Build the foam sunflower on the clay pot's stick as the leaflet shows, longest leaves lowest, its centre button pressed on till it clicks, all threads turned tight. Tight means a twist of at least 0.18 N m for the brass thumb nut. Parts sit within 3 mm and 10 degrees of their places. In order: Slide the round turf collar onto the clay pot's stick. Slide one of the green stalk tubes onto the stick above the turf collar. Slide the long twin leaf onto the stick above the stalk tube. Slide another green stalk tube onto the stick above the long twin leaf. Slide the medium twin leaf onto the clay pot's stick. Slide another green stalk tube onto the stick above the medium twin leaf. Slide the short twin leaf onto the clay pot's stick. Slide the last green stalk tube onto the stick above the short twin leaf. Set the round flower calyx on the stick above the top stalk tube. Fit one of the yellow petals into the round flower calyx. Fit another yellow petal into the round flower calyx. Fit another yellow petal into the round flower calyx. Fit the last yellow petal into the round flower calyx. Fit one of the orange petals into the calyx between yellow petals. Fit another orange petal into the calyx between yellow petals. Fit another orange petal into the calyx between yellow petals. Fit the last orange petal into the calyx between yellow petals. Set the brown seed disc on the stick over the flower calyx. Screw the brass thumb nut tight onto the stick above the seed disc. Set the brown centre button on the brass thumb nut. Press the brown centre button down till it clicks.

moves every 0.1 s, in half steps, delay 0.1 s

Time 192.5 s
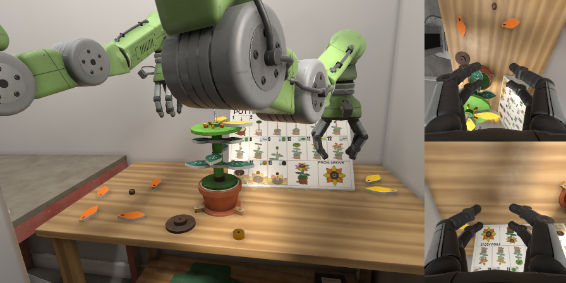C515 R576554411500600500402500522049t518468647i518533647m482532646r482468646e527508353 L459527458501600499516501599048t519532647i518468647m482468646r482532646e425489393

L423578539503498501500
L428578539
L433572536
L443562529502498499500
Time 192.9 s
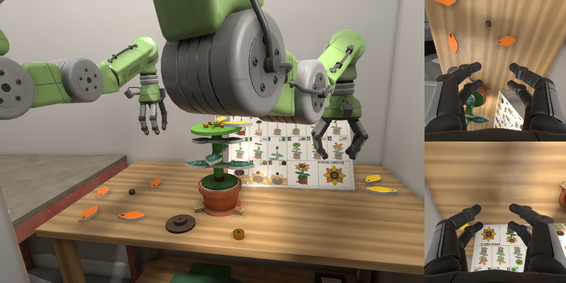C515 R576554411500600500402500522049t518468647i518533647m482532646r482468646e527508353 L443543466500600499515501599048t519532647i518468647m482468646r482532646e419499395

L457546521
L475526512
L489510505
hold
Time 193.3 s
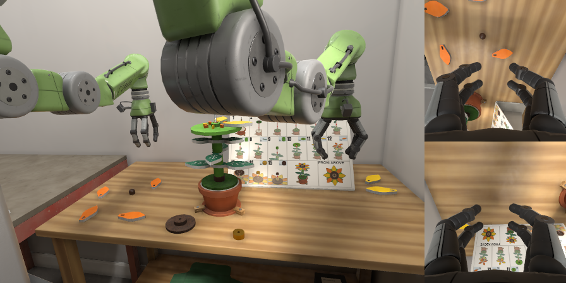C515 R576554411500600500402500522049t518468647i518533647m482532646r482468646e527508353 L434553471501600499514500599048t519532647i518468647m482468646r482532646e415504398

hold
hold
B501497502
B503487509
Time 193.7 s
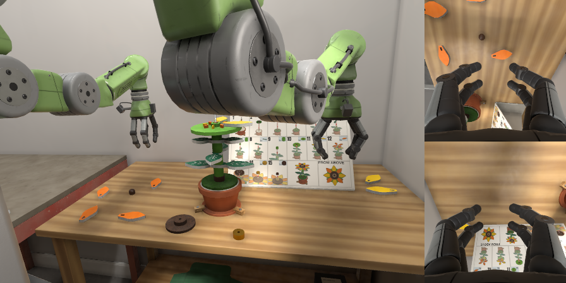C515 R576554411500600500402500522049t518468647i518533647m482532646r482468646e527508353 L433554472500600500514500599048t519532647i518468647m482468646r482532646e415505398

B506472519
L505498496501500502500 B509459528
B512450533
B513446536
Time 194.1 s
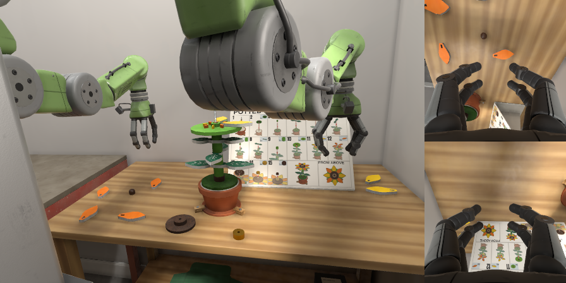C515 R579553416501600500402501517049t518468647i518533647m482532646r482468646e535508355 L434554470501600500509500600048t519532647i518468647m482468646r482532646e421505394

B513447536
B511454532
B508465524
L489500499 B505478515
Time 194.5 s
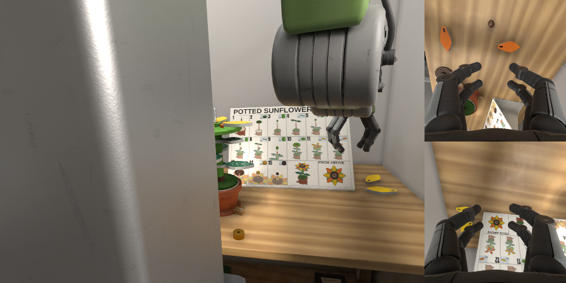C515 R593555425500600500400500508049t518468647i518533647m482532646r482468646e552508361 L443553465499600500499500600048t519532647i518468647m482468646r482532646e435505389

hold
hold
hold
hold
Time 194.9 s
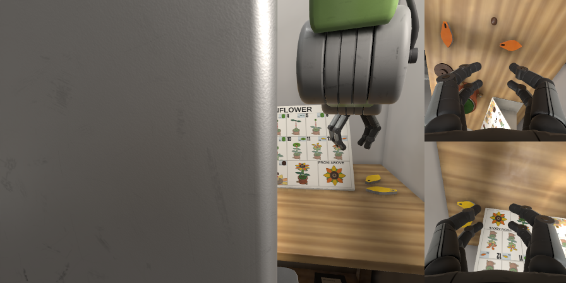C515 R595554428500600500400500505049t518468647i518533647m482532646r482468646e556508363 L444554464500600500497500600048t519532647i518468647m482468646r482532646e438505387

hold
hold
hold
hold
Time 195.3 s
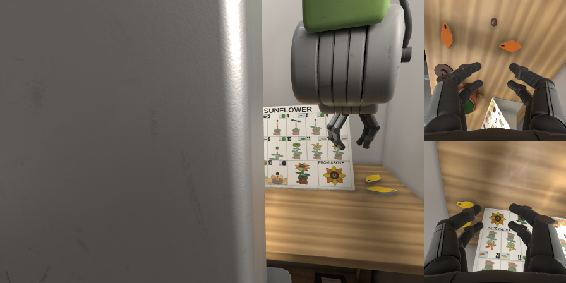C515 R594554428500600500400500505049t518468647i518533647m482532646r482468646e557508363 L444554464500600500497500600048t519532647i518468647m482468646r482532646e438505388

hold
R504502501500488500500t500498500i500501500m500501500r500498500
R516508504500476500500t500497500i500502500m500503500r500497500
R527516509500460500500
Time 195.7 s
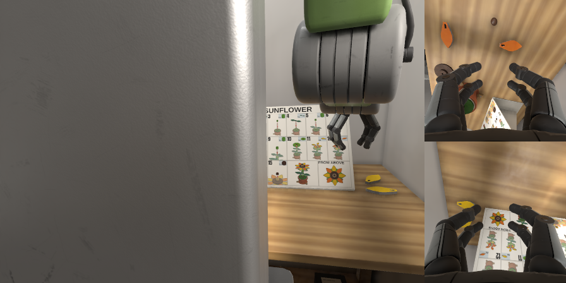C515 R595554429500600500400500502049t518468647i518533647m482533646r482468646e557508363 L444554464500600500497500600048t519532647i518468647m482468646r482532646e438505388

R534520511500448500500m500502500
R539522514502438499500i500501500
R541522514502436499500
R541522514502436499500
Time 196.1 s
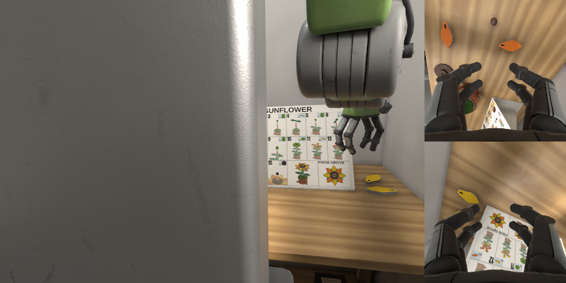C515 R602559431500600499405500468053t518465647i518534647m482535646r482465646e561506366 L444554464500600500497500600048t519532647i518468647m482468646r482532646e438505388

R541522514502436499500
R541524514502434499500
R543524513502434499500
R541522514502438499500
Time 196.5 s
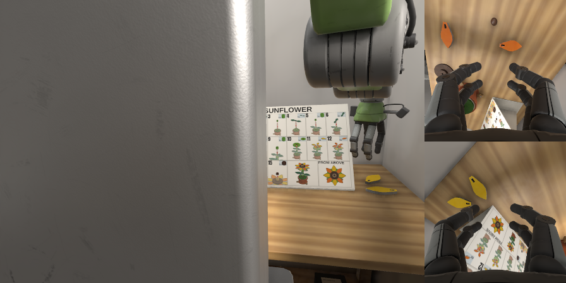C515 R610564434499600499429499429054t518465647i518535647m482535646r482465646e567502371 L444554464500600500497500600048t519532647i518468647m482468646r482532646e438505387

R537518513501444498500
R527514509503456497500
R518510505504468499500
R509504502502482499500
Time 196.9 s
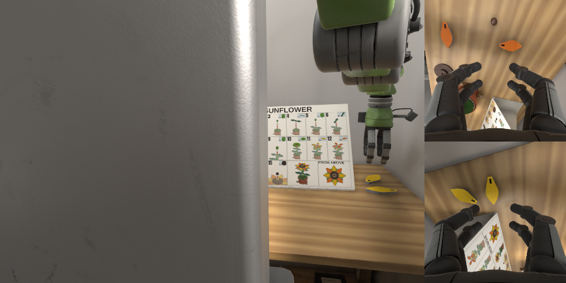C515 R618568437500600499462499408054t518465647i518535647m482535646r482465646e573497375 L444554464500600500497500600048t519532647i518468647m482468646r482532646e438505387

hold
hold
hold
L499500498
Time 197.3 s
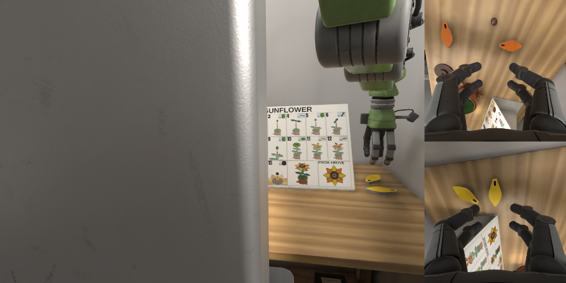C515 R620569438500600500469500405054t518465647i518535647m482535646r482465646e574496376 L444554464500600500497500600048t519532647i518468647m482468646r482532646e438505387

R497508497e501506504 L499508498e501510504
R497524497e501522504 L499524498e501526504
R497542497e501536504 L498542499e501540504
R500550500e502542506 L498552499e501546502
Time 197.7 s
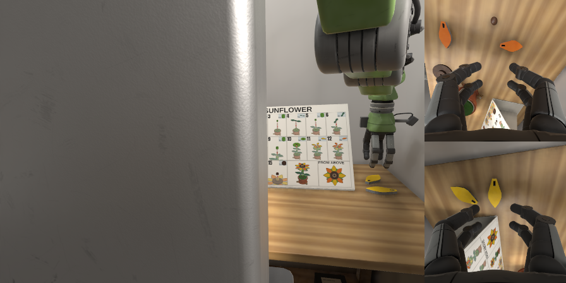C515 R619573438500600500469500405054t518465647i518535647m482535646r482465646e574498376 L444557464500600500497500600048t519532647i518468647m482468646r482532646e438507387

R499550498e501544504 L498552499e501548502
R498544499e501544502 L499546498e501546502
R497532497e500542500 L499532498e501540504
R497514497e501526502 L499516496e501526504
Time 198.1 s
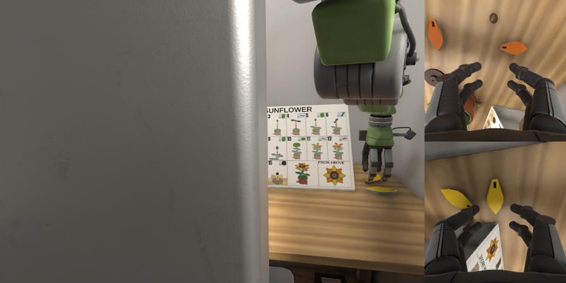C515 R619583438500600500469500405054t518465647i518535647m482535646r482465646e574507376 L444568464500600500497500600048t519532647i518468647m482468646r482532646e438517387

Le502510506
hold
hold
hold
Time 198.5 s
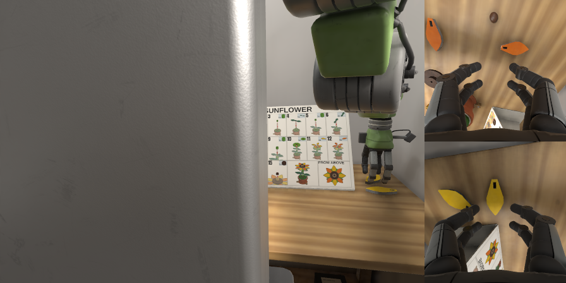C515 R619584438500600500469500405054t518465647i518535647m482535646r482465646e574511376 L444569464500600500497500600048t519532647i518468647m482468646r482532646e438520388

R499512498
R499528498
R499538496
R497540497
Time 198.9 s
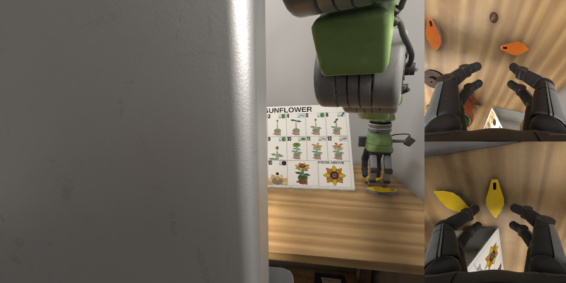C515 R620588438500600500469500405054t518465647i518535647m482535646r482465646e574511376 L444569464500600500497500600048t519532647i518468647m482468646r482532646e438520388

R497536497
R498530499
R499516498
R499504496
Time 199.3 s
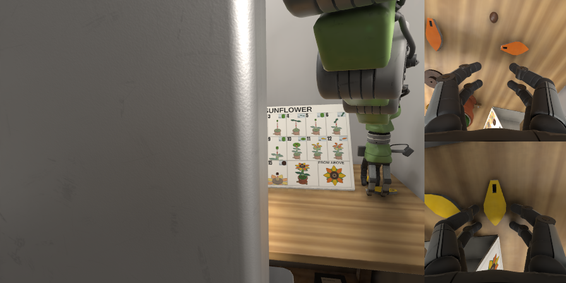C515 R620595438500600500469500405054t518465647i518535646m482535646r482465646e575511378 L444569464500600500497500600048t519532647i518468647m482468646r482532646e438520387

hold
hold
Rt500503500i500498500m500498500r500502500
Rt500509500i500492500m500492500r500508500
Rt500512500i500488500m500488500r500512500
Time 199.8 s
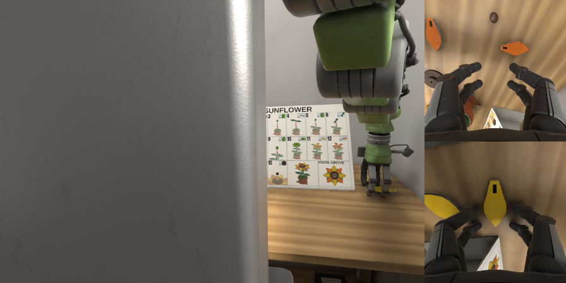C515 R620595438500600500469500405053t518466647i518534646m482535646r482465646e575511378 L444569464500600500497500600048t519532647i518468647m482468646r482532646e438520388

Rt500505500i500489500m500489500r500512500
Rt500505500i500495500m500495500r500505500
R497502497t500502500i500499500m500499500
Rt500506499i500494499m500496499r500504499
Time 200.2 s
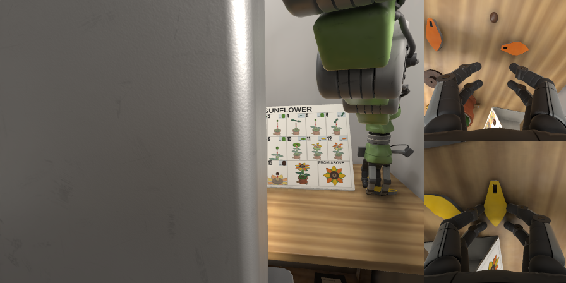C515 R620595438500600500469500405037t518474647i518527647m482524646r482476646e575511378 L444569464500600500497500600048t519532647i518468647m482468646r482532646e438520388

Rt500509497i500489497m500491497r500509497
R497498497t500508497i500488497
R497480497t500508497i500487497m500494498r500506498
R498458499t500508498m500497500
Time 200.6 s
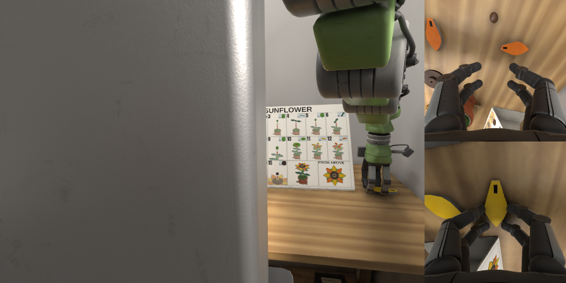C515 R620595438500600500469500405035t518476646i518527646m482517644r482483644e575511378 L444569464500600500497500600048t519532647i518468647m482468646r482532646e438520388

R497446497
R496450495
R497468497
hold
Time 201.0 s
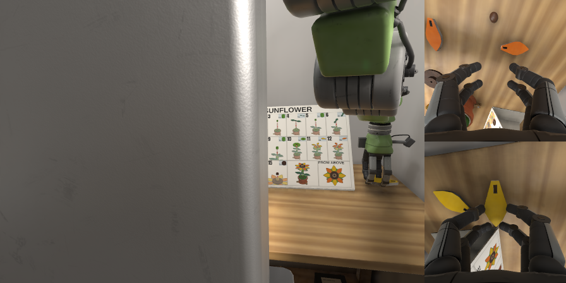C515 R619587438500600501469501405035t518476647i518526646m482514644r482485643e574512376 L444569464500600500497500600048t519532647i518468647m482468646r482532646e438520387

hold
hold
L499498498
R499492496e502490506 L499492498
